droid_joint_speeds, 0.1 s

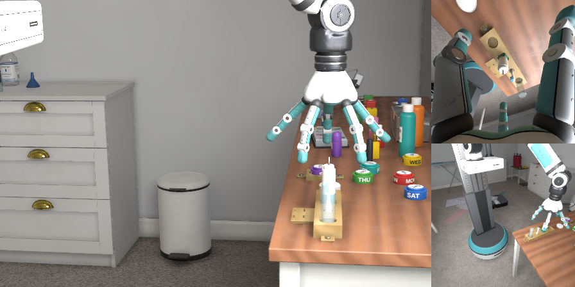R joints -16 67 65 0 48 113, 701 185 132, 0 0 -100, -12 -99 0, 158, tips 0 -90 146, 109 -36 132, 53 73 146, -52 72 147, -113 -36 129. Torso joints 861. Base. Camera 478 -1100 433, 0 98 -22, 100 -1 -2

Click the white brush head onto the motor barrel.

[0.00, 0.00, 0.00, 0.00, 0.00, 0.00, 0.00, 0.000, 0.025, 0.000, 0.000, 0.000, 0.000, -0.006, -0.012, 0.001, 0.004, -0.012, 0.005, 0.000, 0.000, 0.000, 0.000, 0.000, 0.000, 0.00]
